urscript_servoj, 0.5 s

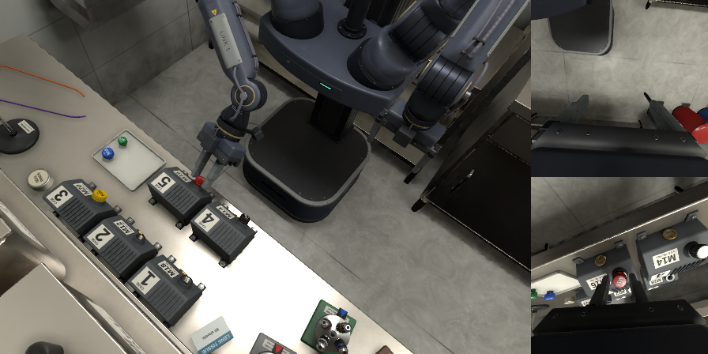R joints -5 67 30 89 -118 52 119, 626 16 77, 71 0 -71, 20 96 19, 35. L joints 2 4 -15 125 -25 49 -2, 316 325 164, 0 0 -100, 0 100 0, 110. Torso joints 467. Camera 893 351 840, -42 -26 -87, -64 77 8
servoj([-0.0797, 1.1708, 0.5266, 1.5567, -2.0540, 0.9112, 2.0808]) # right
rq_move(175) # right
servoj([0.0357, 0.0616, -0.2704, 2.1737, -0.4303, 0.8474, -0.0273]) # left
rq_move(0) # left
set_torso([0.467])

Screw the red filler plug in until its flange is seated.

servoj([-0.2277, 1.1114, 0.3061, 1.5569, -1.9641, 0.7711, 0.9572]) # right
servoj([0.0353, 0.0609, -0.2700, 2.1730, -0.4297, 0.8487, -0.0278]) # left
